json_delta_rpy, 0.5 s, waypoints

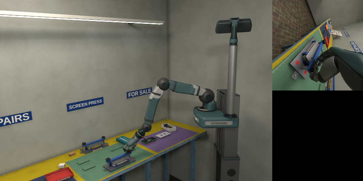R 660 53 81, 29 -37 -88, 79 62 1, 35, tips 15 22 124, 21 71 125, 4 73 125. Base. Camera 465 1653 871, 7 -98 -19, -100 -7 -4

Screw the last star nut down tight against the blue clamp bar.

{"arm": {"position": {"x": 0.2, "y": 0.0, "z": -0.2}, "rotation": {"roll": -0.6, "pitch": -0.1, "yaw": 0.6}, "grip": 0.31, "thumb": {"thumb_x": -0.1, "thumb_y": -1.7, "thumb_z": 0.5}, "index": {"index_x": -0.1, "index_y": -5.2, "index_z": 0.3}, "middle": {"middle_x": 0.0, "middle_y": -8.8, "middle_z": 0.2}}, "base": {"forward": -0.1, "left": 0.0, "turn_left": 0.0}}
